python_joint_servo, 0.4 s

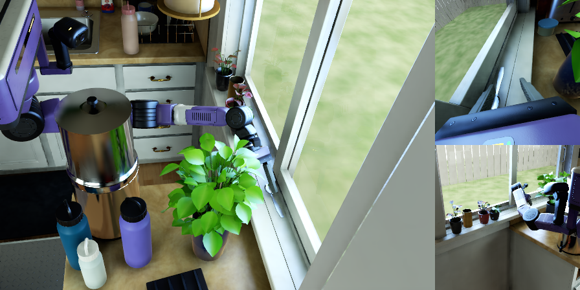R joints -15 76 57 56 93 70 -143, 1046 -255 33, 26 -69 -68, -93 -37 3, 64. Torso joints 395. Camera 659 -981 982, 20 70 -69, 98 -19 9
arm.servo_j([-0.263, 1.326, 0.994, 0.970, 1.618, 1.216, -2.498])
arm.gripper.move(0.064)
torso.move(0.395)

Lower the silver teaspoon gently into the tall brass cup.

arm.servo_j([-0.298, 1.345, 1.031, 0.992, 1.635, 1.276, -2.535])
